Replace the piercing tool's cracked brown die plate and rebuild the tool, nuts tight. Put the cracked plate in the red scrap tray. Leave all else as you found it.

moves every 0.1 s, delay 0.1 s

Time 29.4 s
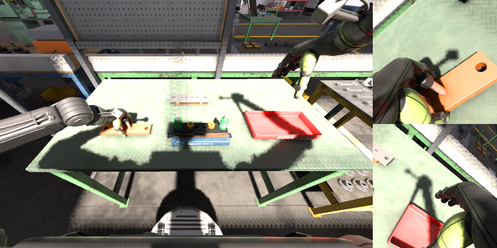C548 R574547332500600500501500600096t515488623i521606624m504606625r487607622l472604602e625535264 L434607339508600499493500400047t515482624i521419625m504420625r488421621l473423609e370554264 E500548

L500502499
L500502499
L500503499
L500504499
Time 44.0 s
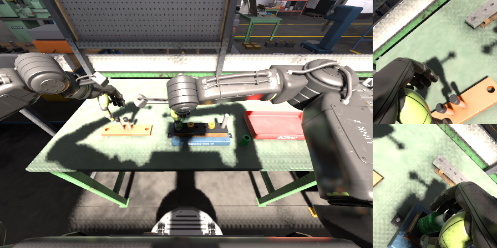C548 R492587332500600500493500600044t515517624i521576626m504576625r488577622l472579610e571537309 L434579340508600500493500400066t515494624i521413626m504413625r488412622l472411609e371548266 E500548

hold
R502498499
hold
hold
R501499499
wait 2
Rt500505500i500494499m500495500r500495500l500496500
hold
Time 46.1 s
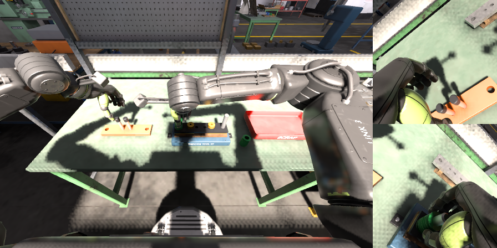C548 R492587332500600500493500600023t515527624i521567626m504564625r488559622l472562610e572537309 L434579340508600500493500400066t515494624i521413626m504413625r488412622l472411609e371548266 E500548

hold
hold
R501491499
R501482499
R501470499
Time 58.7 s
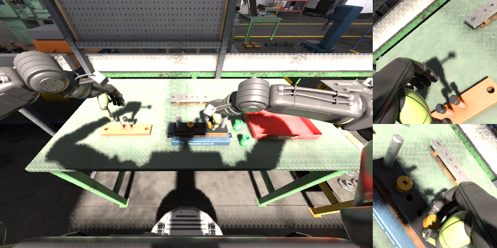C548 R524591332501600500448501585019t517529624i521563626m504562625r488557622l472559609e611548289 L434579340508600500493500400066t515494624i521413626m504413625r488412622l472411609e371548266 E500548

R501499499500461501500
R501499499501470501500
R500499499501486500500e501500499
R500499499500496500500t500532487
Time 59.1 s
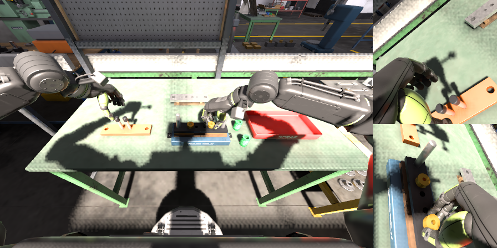C548 R524591332500600500418500557018t518529624i521564626m504562625r488557622l472559609e613550286 L434579340508600500493500400066t515494624i521413626m504413625r488412622l472411609e371548266 E500548

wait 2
R500500499t499517495i499490497m500495498
Rt501500500i500499500m500499500
Rt500498500i500502500m500502500r500502500l500502500
R501499499t500496500i500504500m500504500r500505500l500505500
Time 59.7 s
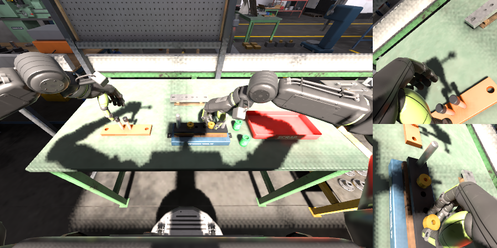C548 R524591332499600500418499557021t518527624i521565626m503562626r488557622l472559609e613550286 L434579340508600500493500400066t515494624i521413626m504413625r488412622l472411609e371548266 E500548

R501499499t499492499i500510499m500512499r500516500l498515500
R501498499500501500500t498490500i500511500m501513500l500515500
R500498499500508500500t498494500i500507500m501508500r500512500l500512500
R500499499500516500500t498499500i500502500l501505500
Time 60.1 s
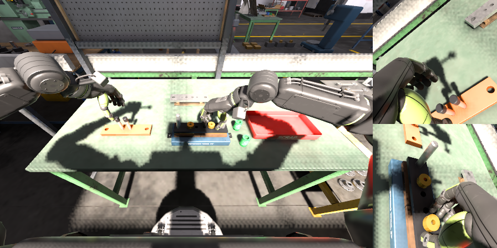C548 R525591332500600500419500558041t516518624i522575626m504574625r488571622l471574609e613549286 L434579340508600500493500400066t515494624i521413626m504413625r488412622l472411609e371548266 E500548

R499499498500519500500t499501500l501502500
R499499499501521500500
R500499499501528499500e491493509
R500500499500532500500
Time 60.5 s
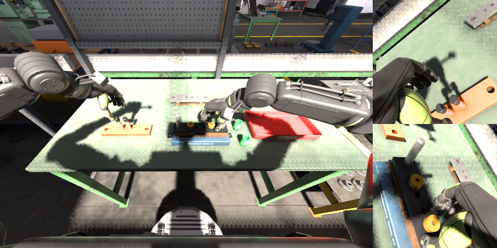C548 R524591332500600500441500581042t515518624i521575625m504575625r488575622l473577609e611548288 L434579340508600500493500400066t515494624i521413626m504413625r488412622l472411609e371548266 E500548

R499499500500522500500
hold
R501499499500501500500
hold
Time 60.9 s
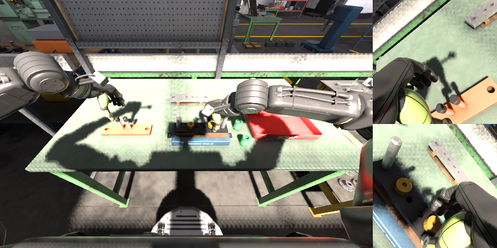C548 R524591332500600500463500593042t515518624i521575625m504575625r488575622l473577609e609546291 L434579340508600500493500400066t515494624i521413626m504413625r488412622l472411609e371548266 E500548

R502499499
R508499501
R514500502
R514500495
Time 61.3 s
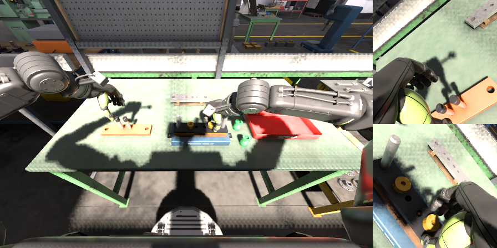C548 R526591332500600500463500593042t515518624i521575625m504575625r488575622l473577609e611547288 L434579340508600500493500400066t515494624i521413626m504413625r488412622l472411609e371548266 E500548

R508499487
R498498486
R489498489i499498500e493496507
R483499490i500493499e487495512
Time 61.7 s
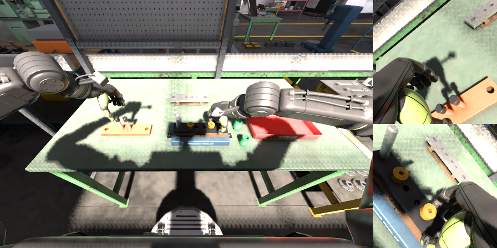C548 R528591329500600501464499593045t515518624i521581626m504575625r488575622l473577609e611547287 L434579340508600500493500400066t515494624i521413626m504413625r488412622l472411609e371548266 E500548

R481499490i500491499e487496513
R481499489i500492499m500496499
R483499491i500498500m501493499
R487500501i500501500m500493498r501497499
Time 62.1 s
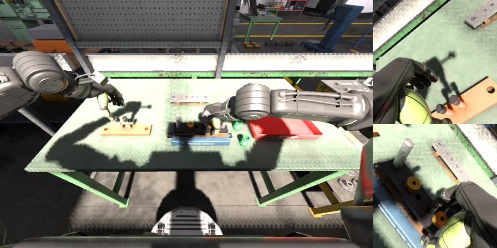C548 R521590326500600501464499593042t515518624i521573625m504578626r487580622l473577609e606545293 L434579340508600500493500400066t515494624i521413626m504413625r488412622l472411609e371547266 E500548

R495500512m500497499r501494499
R517500518i500502500m500500501r501496499
R537500517m500501501r500499500
R532499503
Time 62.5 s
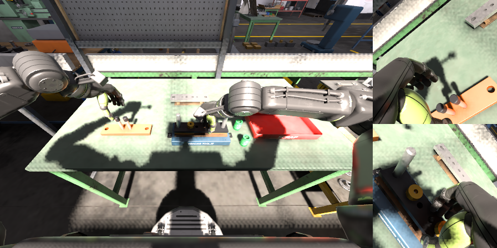C548 R524591331500600500463500593041t515518624i521574625m504574625r488575621l473577609e610547289 L434579340508600500493500400066t515494624i521413626m504413625r488412622l472411609e372548266 E500548

R514499488m500501500r500501500
R497498485500500500500
R487499489e492496508
R482499490i501494500e488494512
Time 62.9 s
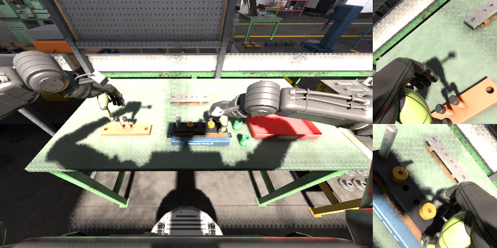C548 R528590329500600500464500593044t515518624i520581625m504575625r488575621l473577609e611546288 L434579340508600500493500400066t515494624i521413626m504413625r488412622l472411609e371547266 E500548

R481499489i501491500
R481499489i501492500m501496499
R483499491i500498500
R487500501i500501500m501493498
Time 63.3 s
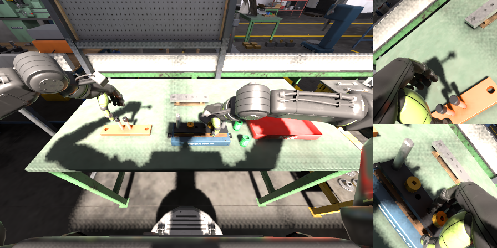C548 R521591326500600500464500593041t515518624i521572625m504578626r487580622l473577609e606545293 L434579340508600500493500400066t515494624i521413626m504413625r488412622l472411609e371548266 E500548

R494500512i500502500m500497499r501494500
R517500518i500502500m499500500r500495500
R537499517m500501501r500499500
R532499503
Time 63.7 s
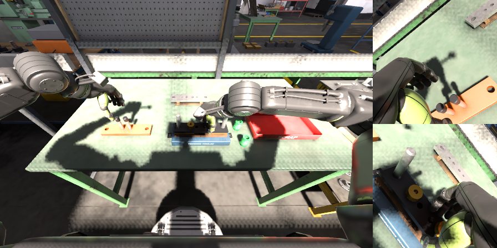C548 R524591331500600500463500593040t515518624i521574625m504574625r488574622l473577609e610547289 L434579340508600500493500400066t515494624i521413626m504413625r488412622l472411609e372548266 E500548

R514499488r500501500
R497498485
R487498489e491495508
R482499490i501494500e487493512
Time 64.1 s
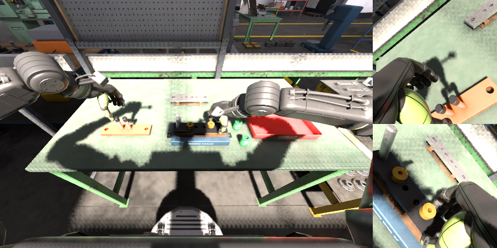C548 R528591329500600500464500593044t515518624i520581626m504574625r488575622l473577609e611546288 L434579340508600500493500400066t515494624i521413626m504413625r488412622l472411609e371548266 E500548

R481499489i501492499
R481499488i500493499m500497499
R483500491i500498499m500493498
R487500501i500501500m500493498
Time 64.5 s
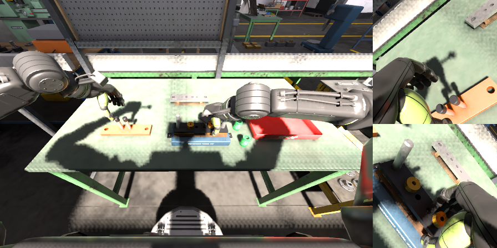C548 R521590326500600500464500593042t515518624i521573625m504578626r486580622l473577609e606545293 L434579340508600500493500400066t515494624i521413626m504413625r488412622l472411609e371548266 E500548

R494500512r501494499
R517500518m500500501
R537499517m500502501r500499500
R532499503r500501500
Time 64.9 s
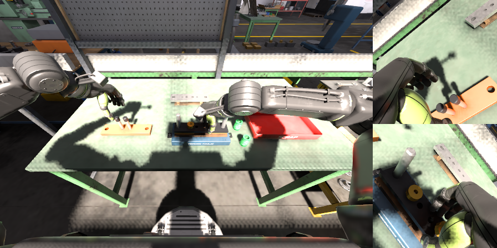C548 R524590331500600500463500593040t515518624i521574625m504574625r487575621l473577609e610546289 L434579340508600500493500400066t515494624i521413626m504413625r488412622l472411609e372548266 E500548

R514499488
R497499485
R487499489
R482499489i500494500
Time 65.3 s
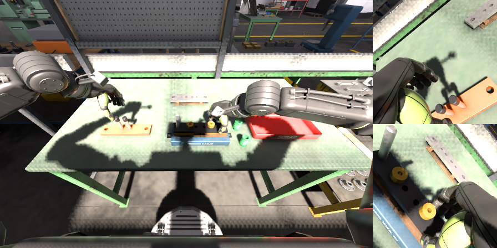C548 R528590329500600500464500593044t515518624i521581625m504575625r487576621l473577609e611546288 L434579340508600500493500400066t515494624i521413626m504413625r488412622l472411609e371548266 E500548

R481499489i500492500e486494513
R482499489i500493500m501496499
R483499491i500498500m501493499
R486499501i500501500m501492499r501497500
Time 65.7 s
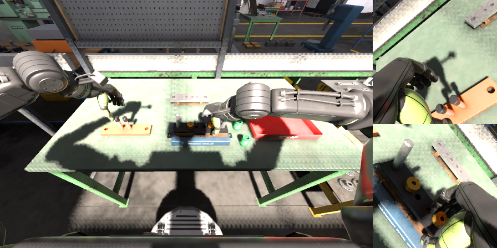C548 R521590326500600500464500593042t515518624i521573625m504578626r486580622l473577609e606544293 L434579340508600500493500400066t515494624i521413626m504413625r488412622l472411609e371547266 E500548

R494500512i500502500m500496499r501494500
R517500518m500501500r501496500
R537500517m500502500r500499500
R533499503
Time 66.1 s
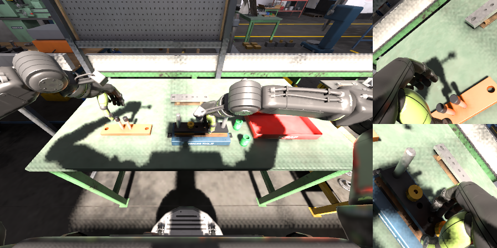C548 R524590331500600500463500593041t515518624i521575625m504574625r488575622l473577609e610546289 L434579340508600500493500400066t515494624i521413626m504413625r488412622l472411609e372548266 E500548

R514499487
R496498485
R487498489
R482499490i501494499
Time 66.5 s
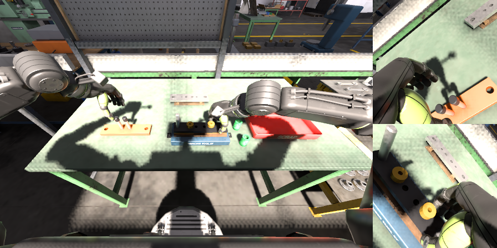C548 R528590329500600500464500593044t515518624i520581626m504575625r488575622l473577609e611546287 L434579340508600500493500400066t515494624i521413626m504413625r488412622l472411609e371548266 E500548

R481499489i501491499e486494513
R481499488i500492499
R483499491i500498500m501493499
R486500501i500501500m501492499
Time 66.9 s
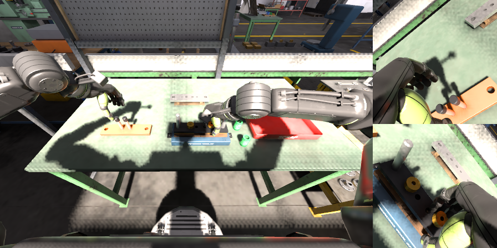C548 R521590326500600500464500593042t515518624i521572625m504578626r486580622l473577609e606544292 L434579340508600500493500400066t515494624i521413626m504413625r488412622l472411609e371547266 E500548

R493500511i500502500m500497499r501494499
R509500515m500501500r501496499
R522499512r500499500
R519499506r500501500
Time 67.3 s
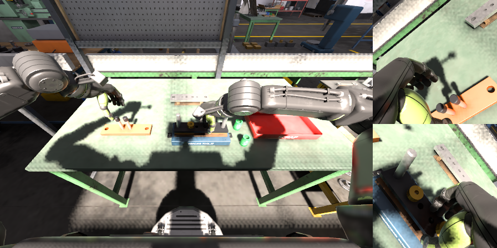C548 R521590330500600500463500593040t515518624i521574625m504574625r488574621l473577609e608546292 L434579340508600500493500400066t515494624i521413626m504413625r488412622l472411609e372548266 E500548

R508499501
hold
hold
hold
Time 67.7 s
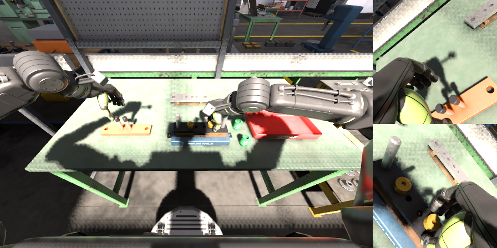C548 R524590332500600500463500593041t515518624i521574625m504575625r487576621l473577609e609546290 L434579340508600500493500400066t515494624i521413626m504413625r488412622l472411609e371548266 E500548

hold
R500499499
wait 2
R500499499
hold
R502499499
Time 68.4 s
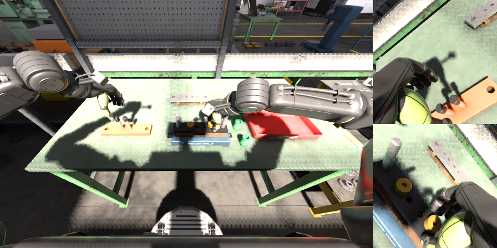C548 R524590332500600500463500593041t515518624i521574625m504575625r487576621l473577609e608546291 L434579340508600500493500400066t515494624i521413626m504413625r488412622l472411609e371548266 E500548

R508499501
R514499502
R514499495
R508499487
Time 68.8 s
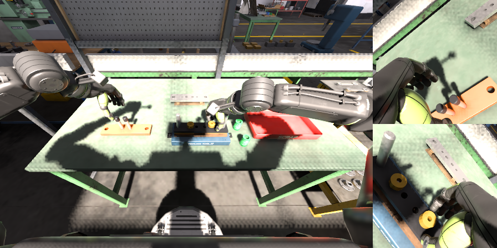C548 R528590331500600500463500593041t515518624i521574625m504575625r487576621l473577609e612546287 L434579340508600500493500400066t515494624i521413626m504413625r488412622l472411609e371548266 E500548

R495499486
R482499487i500497500e488493512
R475499486i500493500e480494518
R474499487i500493500m500497500e481496518
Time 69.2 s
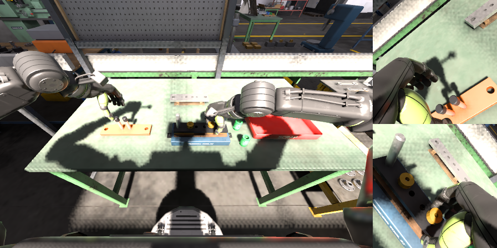C548 R523590327500600500464500593045t515518624i521576625m503581626r487576621l473577609e608545290 L434579340508600500493500400066t515494624i521413626m504413625r488412622l472411609e371548266 E500548

R481500499i500498500m501493499
R492500511i500501500r501495500
R517499518m500499500
R537499517
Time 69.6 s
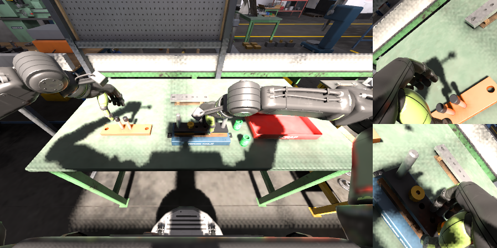C548 R521590330500600500463500593041t515518624i521574625m504574625r487575622l473577609e606545293 L434579340508600500493500400066t515494624i521413626m504413625r488412622l472411609e372548266 E500548

R533499503m500501500
R514499488
R497499485r500501500
R487499489
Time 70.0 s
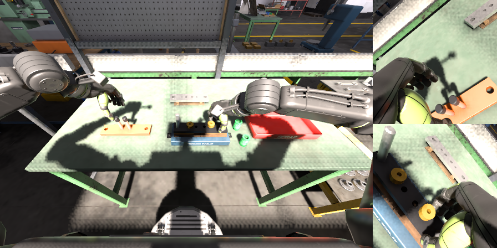C548 R528590329500600500464500593044t515518624i520580626m504575625r487575622l473577609e612546287 L434579340508600500493500400066t515494624i521413626m504413625r488412622l472411609e371548266 E500548

R482499490i501494500
R481499489i501492499
R481499488i501493499e486494513
R483499491i500498500m501493499
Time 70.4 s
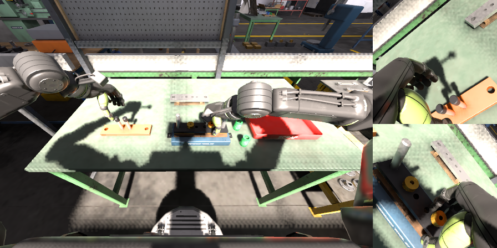C548 R521590326500600500464500593043t515518624i521573625m504580626r487579622l473577609e607545291 L434579340508600500493500400066t515494624i521413626m504413625r488412622l472411609e371548266 E500548

R487500501i500501500m500493499r501496500
R494500512m500497499r501493499
R517500519m500501500r501495499
R537499518r500499500
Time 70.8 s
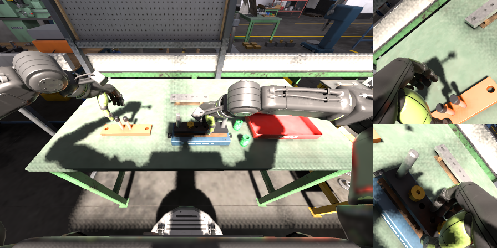C548 R521590330500600500463500593040t515518624i521574625m504573625r487574621l473577609e607545293 L434579340508600500493500400066t515494624i521413626m504413625r488412622l472411609e372548266 E500548

R532499503r500501500
R515499487
R497499485
R487499489i500498500
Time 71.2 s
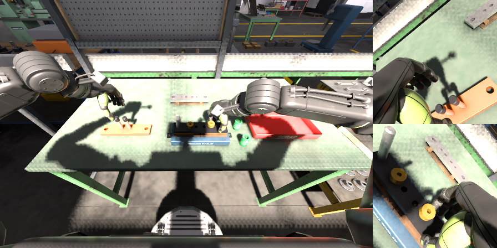C548 R528590329500600500464500593044t515518624i521580625m504575625r487575621l473577609e612546287 L434579340508600500493500400066t515494624i521413626m504413625r488412622l472411609e371548266 E500548

R482499490i500494500
R481499489i500492500e486493513
R481499488i500493500m500496500e486493513
R483499491i500498500m501493499
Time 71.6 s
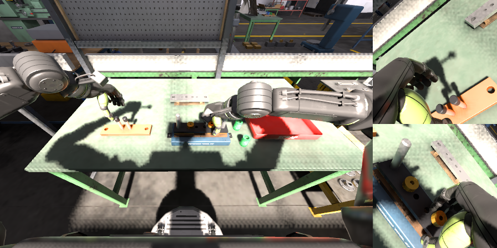C548 R521590326500600500464500593043t515518624i521573625m504580626r487579622l473577609e607544291 L434579340508600500493500400066t515494624i521413626m504413625r488412622l472411609e371548266 E500548

R487500501i500501500m500493499
R494500512i500502500m500497499r501494500
R517500518m500501500r501495500
R537499517r500499500
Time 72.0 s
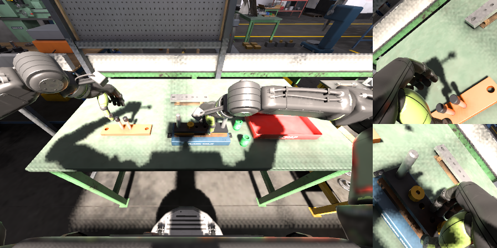C548 R521590330500600500463500593040t515518624i521574625m504573625r488575622l473577609e607545293 L434579340508600500493500400066t515494624i521413626m504413625r488412622l472411609e372548266 E500548

R532499503
R514499488r500501500
R497498485r500501500
R487498489
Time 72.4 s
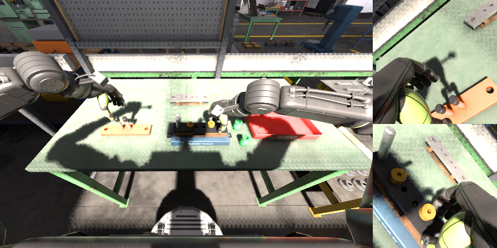C548 R528590329500600500464500593044t515518624i520580626m504575625r488575622l473577609e612546287 L434579340508600500493500400066t515494624i521413626m504413625r488412622l472411609e371548266 E500548

R482499490
R481499489i501492499
R481499489i501493499
R483499491i500498500m501493499e486495512
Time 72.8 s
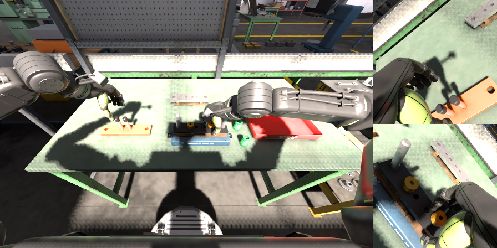C548 R521590326500600500464500593043t515518624i521573625m504579626r487579622l473577609e607545292 L434579340508600500493500400066t515494624i521413626m504413625r488412622l472411609e371548266 E500548

R487500501i500501500m501493499e487496510
R494500512m500498500r501494499
R517500518
R537499517m500501500r500499500
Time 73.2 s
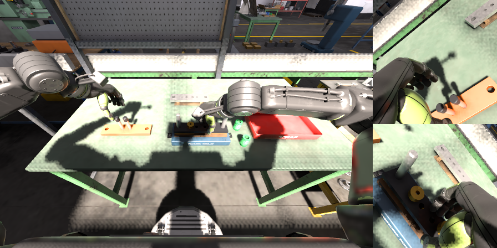C548 R521590330500600500463500593040t515518624i521574625m504574625r487575621l473577609e607545293 L434579340508600500493500400066t515494624i521413626m504413625r488412622l472411609e372548266 E500548

R532499503m500501500
R514499488
R497498485
R487498489
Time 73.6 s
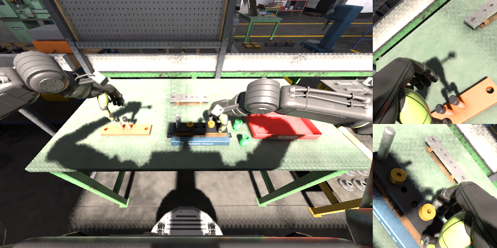C548 R529590329500600500464500593044t515518624i520580625m504574625r487575621l473577609e612546287 L434579340508600500493500400066t515494624i521413626m504413625r488412622l472411609e371548266 E500548

R481499489
R481499489i501492500e486495513
R482499489i500493500e484494513
R483499492i500498500m501493499
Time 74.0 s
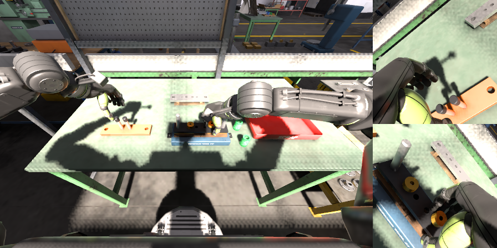C548 R521589326500600500464500593042t515518624i521573625m504579626r487578622l473577609e607544291 L434579340508600500493500400066t515494624i521413626m504413625r488412622l472411609e371548266 E500548

R487500501i500501500m500494499
R496501512i500502500m500498500
R518500519m500501500r501497500
R537499517r500499500
